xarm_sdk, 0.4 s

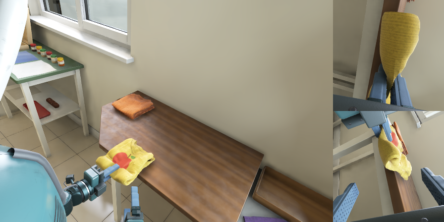R 337 -9 11, 68 73 -12, 22 -5 97, 100. L 391 128 11, 99 1 -15, 15 -1 99, 7. Base. Camera 97 -248 614, 70 44 -56, 60 -79 12
right.set_servo_cartesian([337.4, -9.1, 10.7, 96.9, -11.4, 135.6])
right.set_gripper_position(770)
left.set_servo_cartesian([390.5, 128.4, 11.0, 98.5, -0.5, 90.4])
left.set_gripper_position(58)
base.move(0.0, 0.0, 0.0)

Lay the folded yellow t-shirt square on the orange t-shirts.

right.set_servo_cartesian([340.0, -3.9, 3.2, 94.0, -6.3, 138.4])
right.set_gripper_position(771)
left.set_servo_cartesian([388.4, 128.7, 10.5, 97.1, -0.7, 90.4])
left.set_gripper_position(52)
base.move(0.2, 0.0, 0.0)
